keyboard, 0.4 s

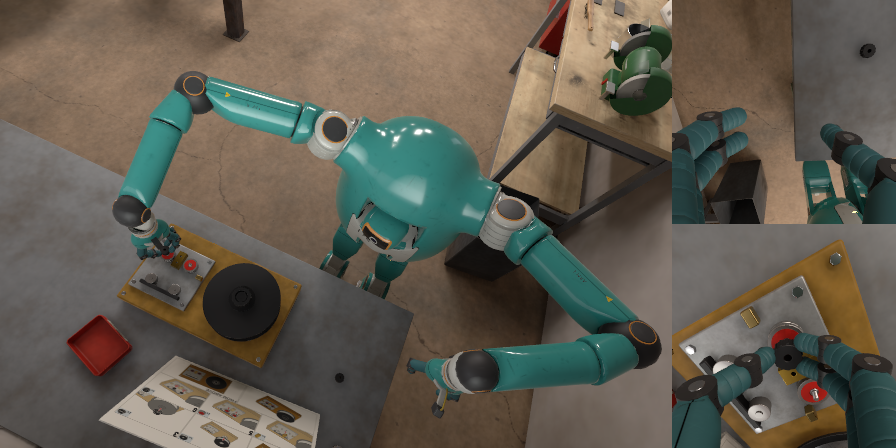R -335 991 371, 1 100 1, 75 -1 66, 15, tips 0 -15 145, 12 16 146, -12 17 146. L 344 888 45, -1 100 -1, -87 0 49, 62, tips 0 40 146, 12 -39 146, -12 -39 147. Base. Camera 1103, 13 89 43, 99 -14 0

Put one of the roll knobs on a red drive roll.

R> d1 f5 s1 x15 thumb 0 -1 1 middle 0 -1 -1
